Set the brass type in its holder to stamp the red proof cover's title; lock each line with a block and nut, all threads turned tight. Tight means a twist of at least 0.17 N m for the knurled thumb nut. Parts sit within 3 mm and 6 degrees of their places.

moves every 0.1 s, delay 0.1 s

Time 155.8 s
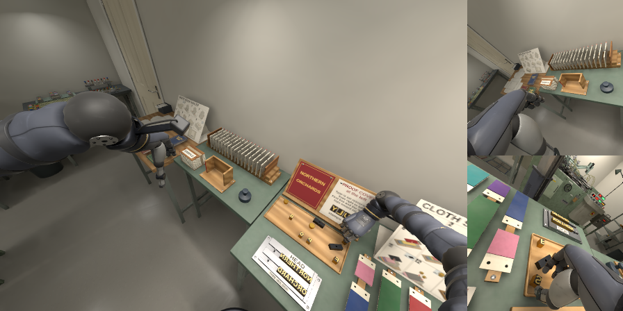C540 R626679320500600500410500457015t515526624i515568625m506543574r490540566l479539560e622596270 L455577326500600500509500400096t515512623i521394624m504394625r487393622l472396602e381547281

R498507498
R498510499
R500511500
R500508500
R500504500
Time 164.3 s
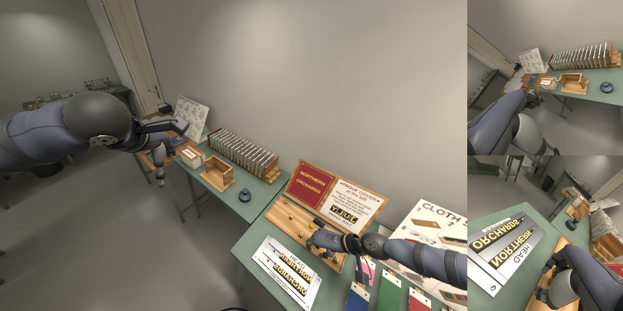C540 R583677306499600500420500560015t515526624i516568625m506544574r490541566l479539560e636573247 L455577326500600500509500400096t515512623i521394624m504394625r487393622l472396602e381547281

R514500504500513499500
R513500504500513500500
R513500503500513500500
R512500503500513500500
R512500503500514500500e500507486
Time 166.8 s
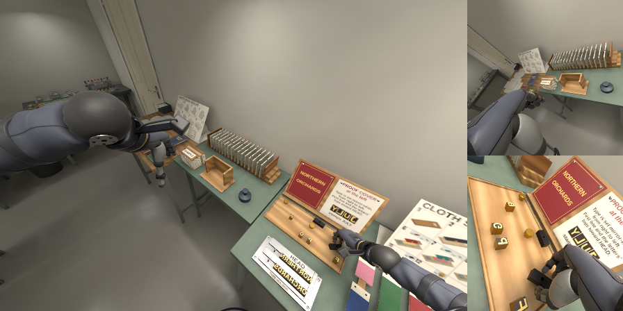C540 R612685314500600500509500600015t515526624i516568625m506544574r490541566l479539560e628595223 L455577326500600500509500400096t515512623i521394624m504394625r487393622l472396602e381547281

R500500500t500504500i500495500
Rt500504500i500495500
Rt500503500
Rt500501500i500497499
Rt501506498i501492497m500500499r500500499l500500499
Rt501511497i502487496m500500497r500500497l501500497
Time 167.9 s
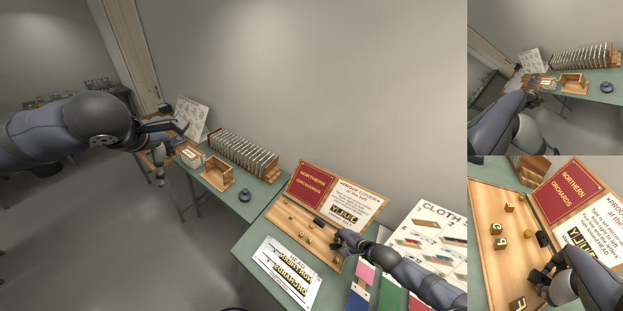C540 R612683314500600500509500600007t515531624i516561625m506544570r490541562l479539556e628593223 L455577326500600500509500400096t515512623i521394624m504394625r487393622l472396602e381547281

R482484499500505500500
R470490498500508500500m500500497r500501497l500501498
R457495497500512500500e472540487
R447498497500515500500t502514496m500500497r500501498l500501498e461550490
R442499497500516500500e453553495
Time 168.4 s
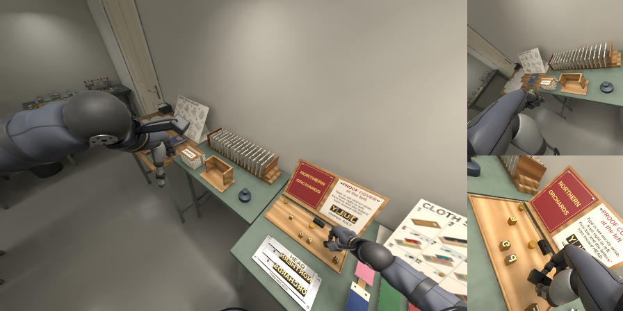C540 R599676313500600500521500598007t515531624i516561625m506544566r490541558l479540553e622602218 L455577326500600500509500400096t515512623i521394624m504394625r487393622l472396602e381547281

R442499497500516500500e448550500
R442499498500516500500m500501498r499501499l500501499e445546504
R442500497500516500500e441540507
R443500497500516500500e439534508
R445499497500515500500e440527509
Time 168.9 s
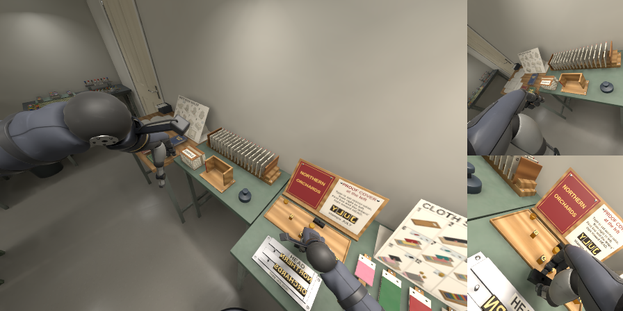C540 R567676311500600500550500586007t515531624i516561625m506545563r490542556l478541551e593628218 L455577326500600500509500400096t515512623i521394624m504394625r487393622l472396602e381547281

R454499497500513500500e454517511
R465500498500510500500e476509515
R479502499500506500500e489505512
R491502499
R497501499
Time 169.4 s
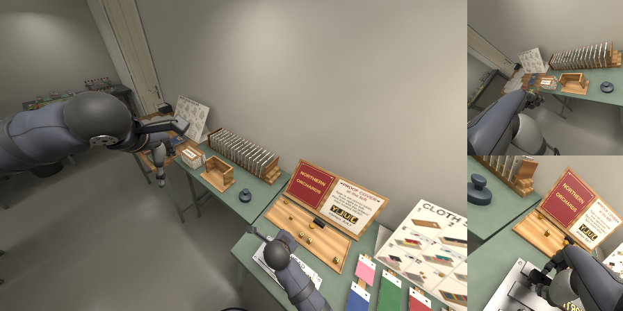C540 R545676310500600501568499573007t515531624i516561625m506545562r490542556l478542551e573637224 L455577326500600500509500400096t515512623i521394624m504394625r487393622l472396602e381547281

hold
hold
hold
hold
R501502500500502500500e502500503
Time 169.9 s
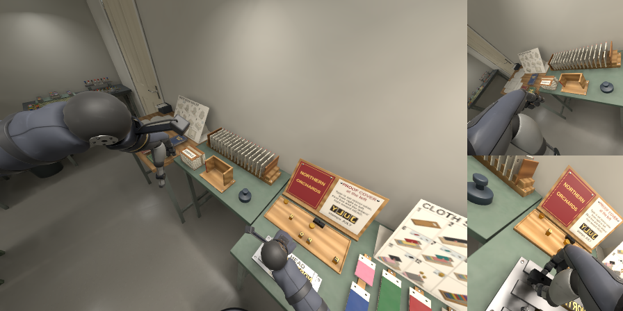C540 R544677310500600500568500573007t515531624i516561625m506545562r490542556l478542551e572637224 L455577326500600500509500400096t515512623i521394624m504394625r487393622l472396602e381547281

R501504500500503500500e504500505
R501504500
R501504500
R500504500
R500504500
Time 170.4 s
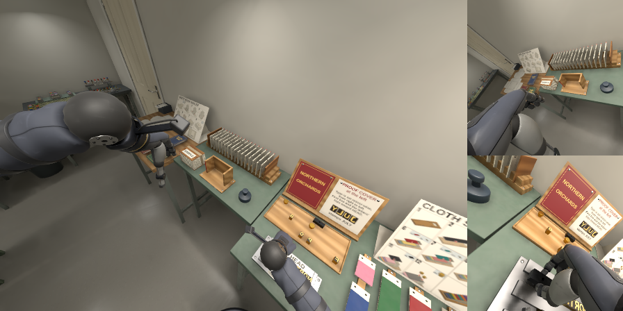C540 R544679310500600500570500572007t515531624i516561625m506545562r490542556l478542551e573637225 L455577326500600500509500400096t515512623i521394624m504394625r487393622l472396602e381547281

R500505499
R500505499
R499505499
R499504500
R500503501
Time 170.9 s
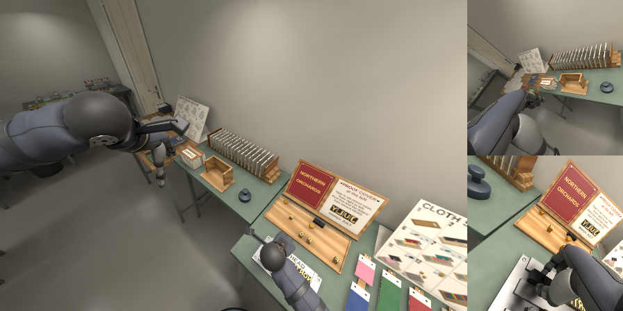C540 R544681310500600500570500572007t515531624i516561625m506545562r490542556l478542551e573637225 L455577326500600500509500400096t515512623i521394624m504394625r487393622l472396602e381547281

R501502501
R501501500
R500501500
R500501500
hold
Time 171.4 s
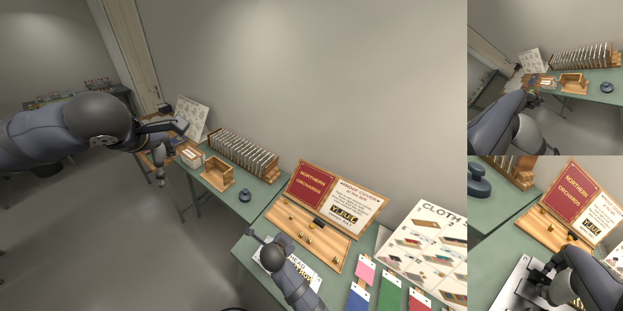C540 R544683310500600500570500572007t515531624i516561625m506545562r490542556l478542551e573637225 L455577326500600500509500400096t515512623i521394624m504394625r487393622l472396602e381547281

hold
Rt501507498i501493498
Rt500499500i500499500
Rt500499500i500501500
Rt500498500i500503500
